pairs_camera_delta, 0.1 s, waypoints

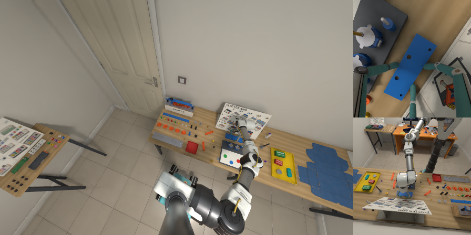R 610 205 1242, 1 49 87, 34 -82 46, 66, tips 0 -43 199, 32 21 199, -31 21 199. Base. Camera 1994, 0 -50 -87

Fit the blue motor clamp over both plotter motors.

position x=+0 y=-11 z=-40 rotation rx=-0.4 ry=+0.1 rz=-0.1 grip=-15 thumb thumb_x=+0 thumb_y=+15 thumb_z=-2 index index_x=-5 index_y=-11 index_z=-1 middle middle_x=+5 middle_y=-12 middle_z=-1 | base forward=+0 left=+0 turn_left=+0.0
